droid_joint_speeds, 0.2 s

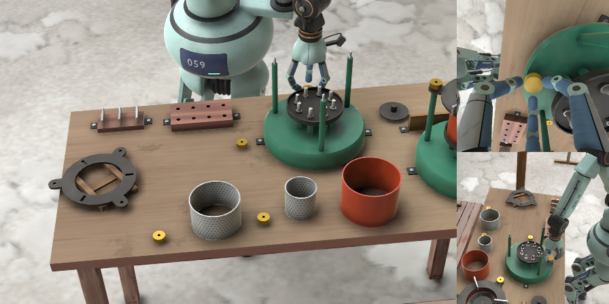R joints -58 25 123 -15 29 64, 194 341 94, 0 -2 -100, 99 13 0, 36, tips 0 -28 146, 22 13 146, -22 13 146. Torso joints 278. Base. Camera 1800 667 1289, -71 -25 -66, -29 96 -5

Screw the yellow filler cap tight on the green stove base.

[0.01, -0.23, 0.20, 0.08, 0.00, -0.09, 0.71, 0.000, 0.000, 0.000, 0.014, 0.004, 0.000, -0.008, 0.007, 0.000, 0.000, 0.000, 0.000, 0.00]
